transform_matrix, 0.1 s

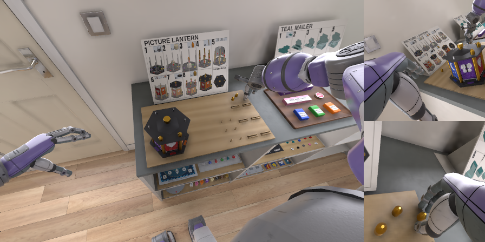R 501 -544 845, 0 0 -100, 61 -79 0, 25, tips 15 27 124, 24 67 125, 6 67 125, -10 41 66. L 366 207 993, 12 -45 -88, -67 62 -40, 96, tips 15 12 123, 21 -106 124, 4 -106 125, -13 -107 122. Base. Head -21 55. Camera 99 -25 1401, 54 -20 -82, -35 -94 0
right matrix: 0.790 0.613 -0.001 0.501 0.613 -0.790 0.002 -0.544 0.001 -0.002 -1.000 0.845; gripper: 0.025; thumb: 0.015 0.027 0.124; index: 0.024 0.067 0.125; middle: 0.006 0.067 0.125; ring: -0.010 0.041 0.066
left matrix: -0.729 -0.674 0.115 0.366 -0.643 0.618 -0.453 0.207 0.234 -0.405 -0.884 0.993; gripper: 0.096; thumb: 0.015 0.012 0.123; index: 0.021 -0.106 0.124; middle: 0.004 -0.106 0.125; ring: -0.013 -0.107 0.122
base: 0.000 0.000 0.000
head: -0.359 0.956

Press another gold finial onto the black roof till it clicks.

right matrix: 0.790 0.613 -0.001 0.500 0.613 -0.790 0.002 -0.544 0.000 -0.002 -1.000 0.845; gripper: 0.017; thumb: 0.015 0.031 0.124; index: 0.024 0.062 0.125; middle: 0.006 0.062 0.125; ring: -0.010 0.041 0.065
